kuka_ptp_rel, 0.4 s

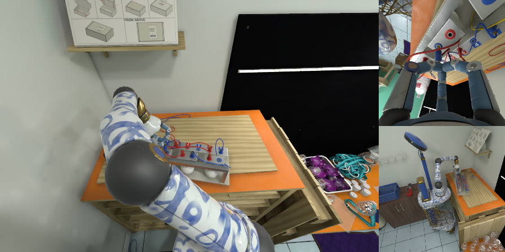R joints -77 40 -56 85 13 80 25, 439 240 1076, 0 -37 -93, 100 -5 2, 0, tips 0 -4 134, 7 4 133, -7 4 135. Torso joints 571. Base. Head -3 46. Camera 21 147 1597, 70 -3 -72, -5 -100 0

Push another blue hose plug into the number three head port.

PTP_REL {A1 -1.18, A2 -0.68, A3 -0.19, A4 1.98, A5 -0.29, A6 -1.11, A7 0.49}
GRIP(0.1)
